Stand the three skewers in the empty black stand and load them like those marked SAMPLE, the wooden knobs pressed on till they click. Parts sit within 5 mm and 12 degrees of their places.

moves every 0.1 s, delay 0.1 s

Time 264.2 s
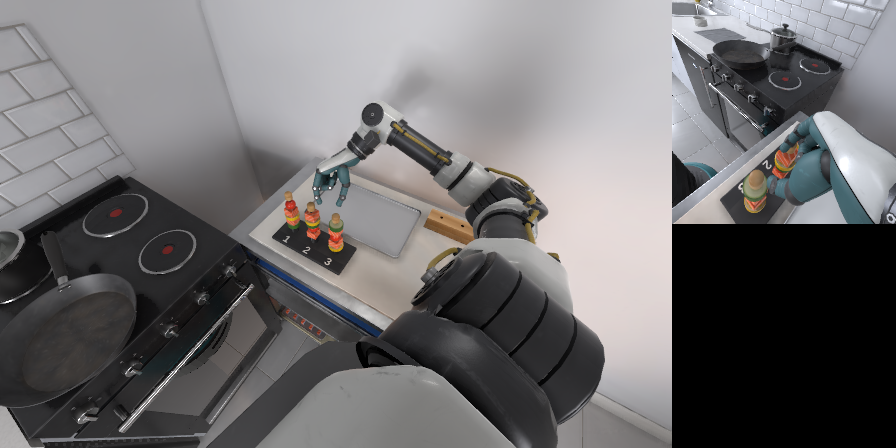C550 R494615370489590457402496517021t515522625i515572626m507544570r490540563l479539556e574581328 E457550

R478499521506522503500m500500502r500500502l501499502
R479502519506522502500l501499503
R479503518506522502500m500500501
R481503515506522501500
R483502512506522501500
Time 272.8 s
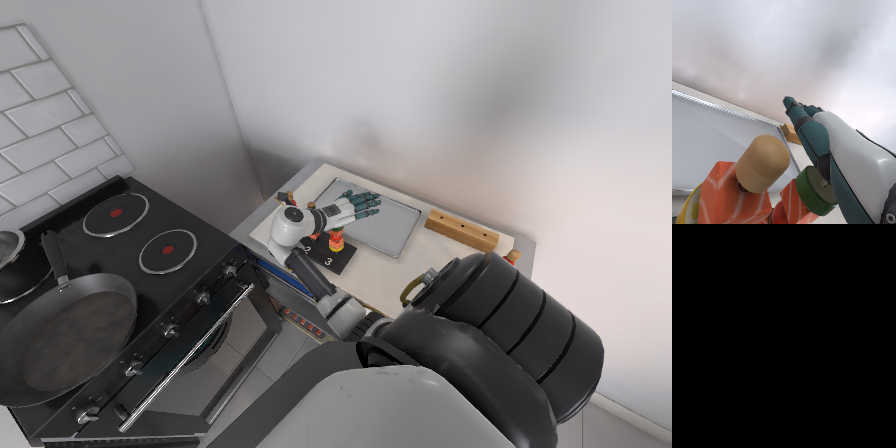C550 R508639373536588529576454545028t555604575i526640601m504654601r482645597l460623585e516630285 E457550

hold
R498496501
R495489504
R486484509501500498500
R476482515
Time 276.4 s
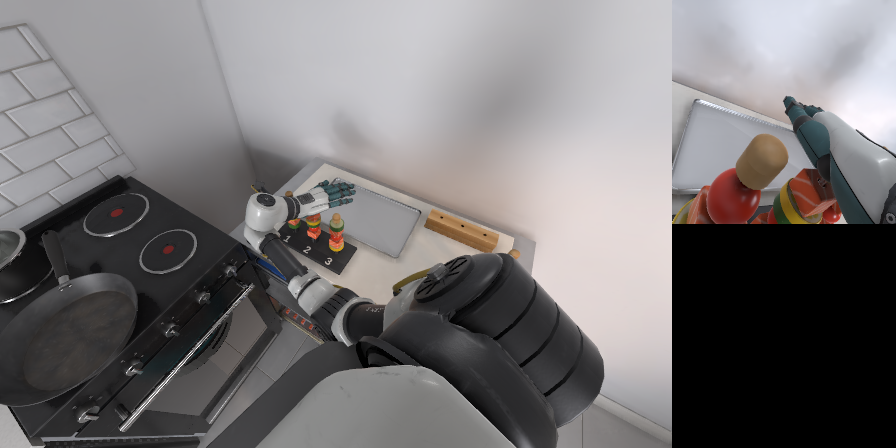C550 R491639384535589530577454545028t555604574i526641601m504654601r482645597l460623585e501623295 E457550

R481483512501497498500
R471483517501495498500
R463491520501495498500
R462499519501495499500i500499500
R471506513t500501500i500503496
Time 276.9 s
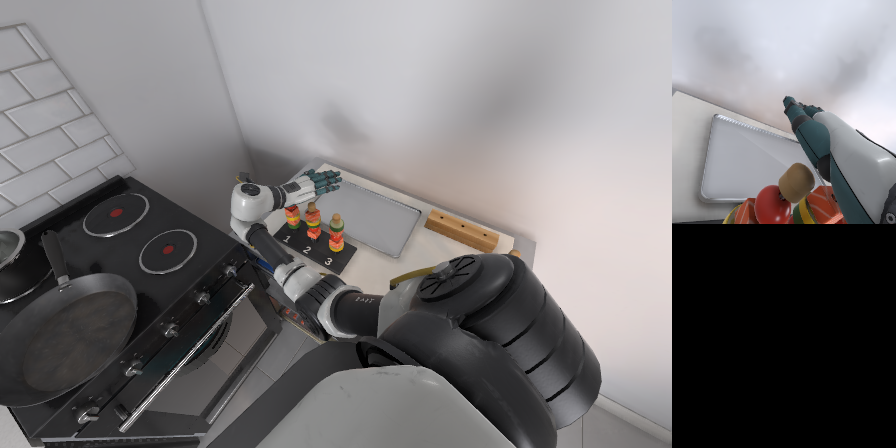C550 R480634391536587533573452549029t555603574i526641601m504654601r482645597l460623585e494618299 E457550

R482508508501498500500
R493506502i501505494
R498502500
R500499498i500499500
Ri500499500
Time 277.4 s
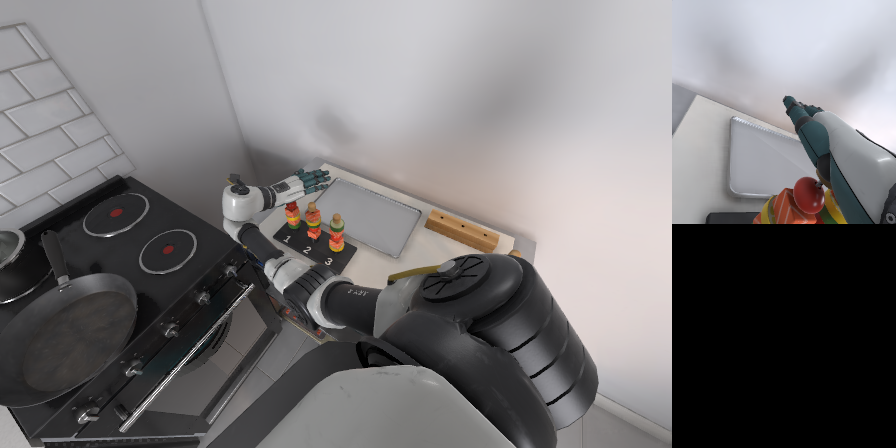C550 R473638395535587534571451551028t555604574i527641600m504654601r482645597l460623585e489613303 E457550

Ri500503496
R500499499
R501502499499499500500
R502504499
R502505499
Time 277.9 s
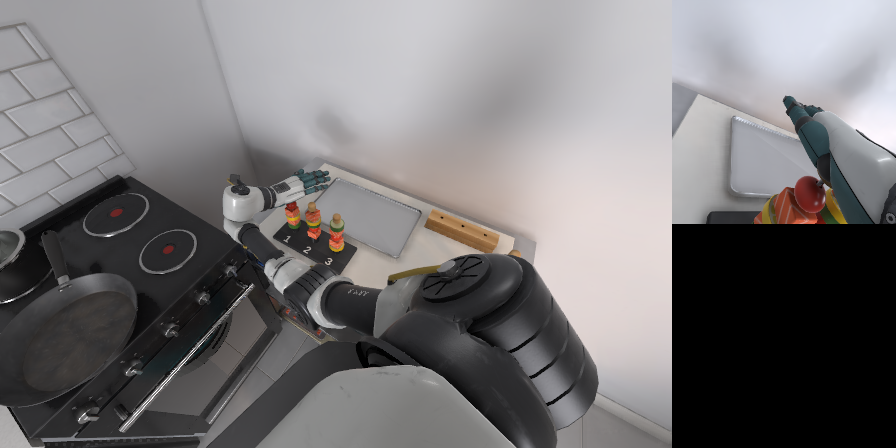C550 R474638395535587534571452551028t555604574i526640601m504654601r482645597l460623585e489613303 E457550

R501505499
R500506499
R500508498
R501510498
R501512498
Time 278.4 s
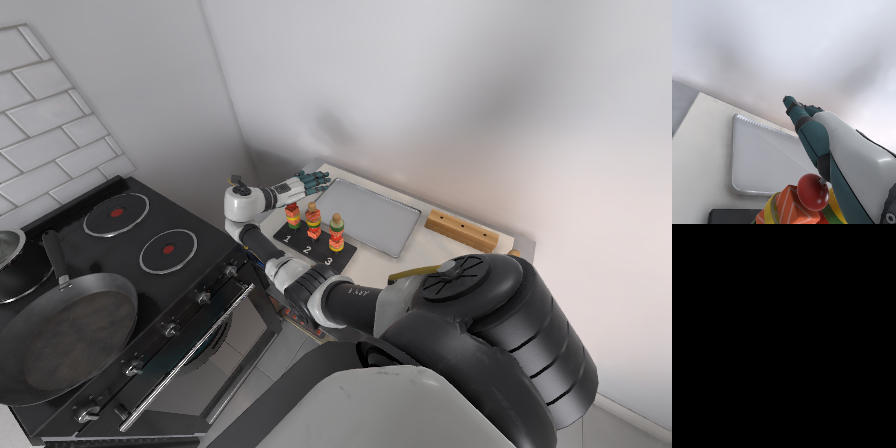C550 R473639395534588534571452552028t555604574i526640601m504654601r482645597l460623585e489613304 E457550

R501514498
R501516498
R502518498
R502520498
R499500501500500500500
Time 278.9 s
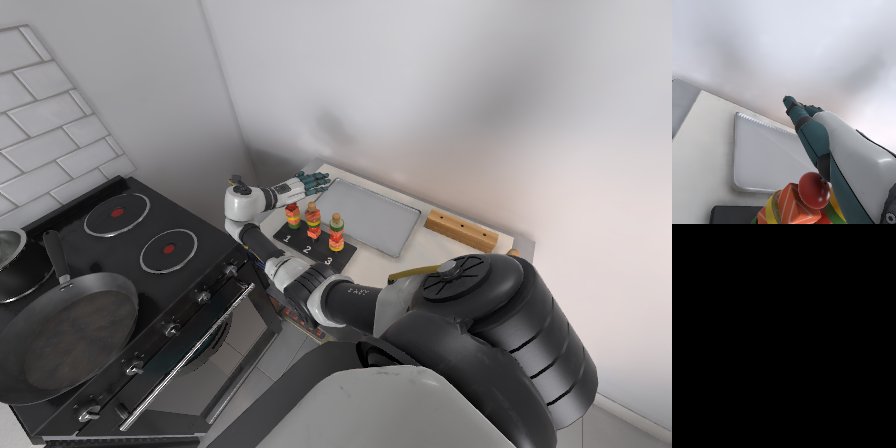C549 R473640396533589533572454552028t555604574i526640601m504654601r482645597l460623585e488613305 E457550

R499499501
hold
hold
R500500497502500498500
hold
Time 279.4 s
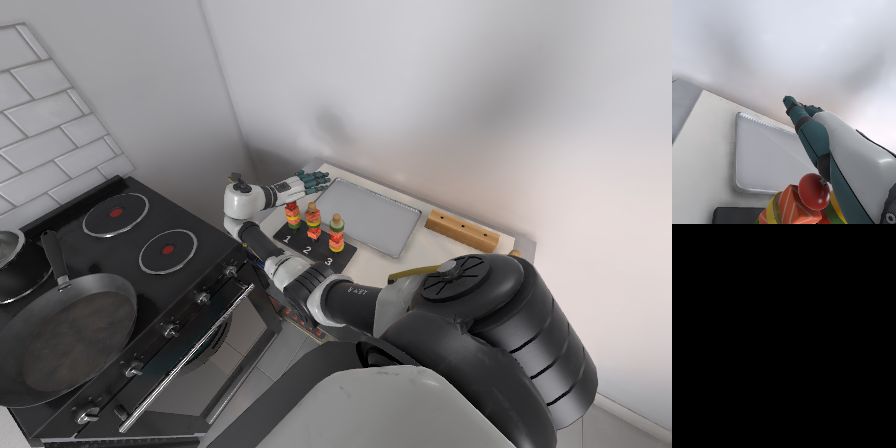C550 R473640395532589532572455553028t555604574i526640601m504654601r482645597l460623585e489613303 E457550

R500497497
R501487498501500499500
R501479498
R501476497502500498500
R500482496
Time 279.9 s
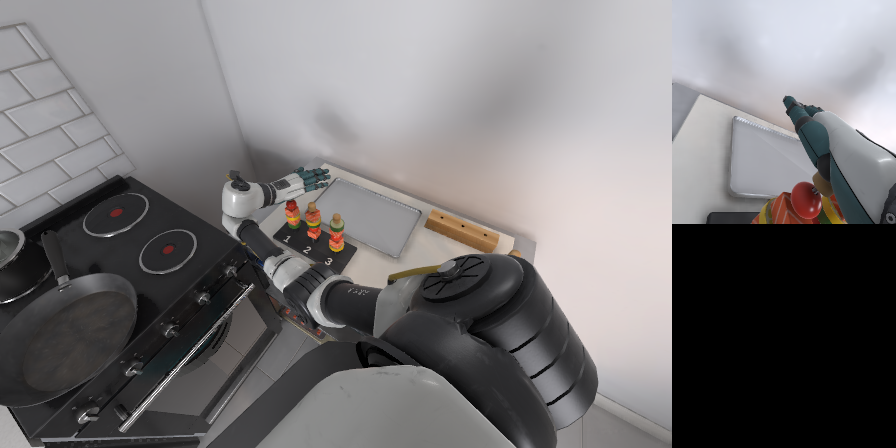C550 R473635395533588533572454552028t555604574i526640601m504654601r482645597l460623585e489613303 E457550

hold
R500495498
hold
hold
R500485499501498500500
R500470498501494500500
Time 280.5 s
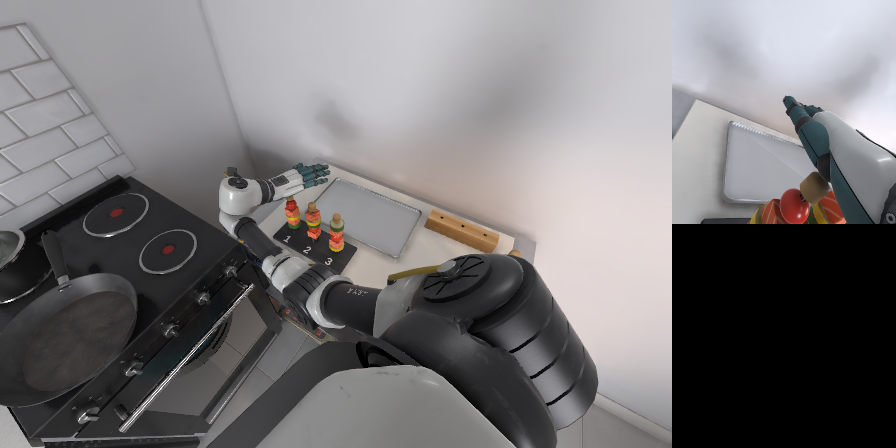C550 R473632394535588534571452552028t555604574i526640601m504654601r482645597l460623585e488613303 E457550

R500452498500488500500
R501444497500484500500
R502446497500484500500
R502458497500487500500
R501476498
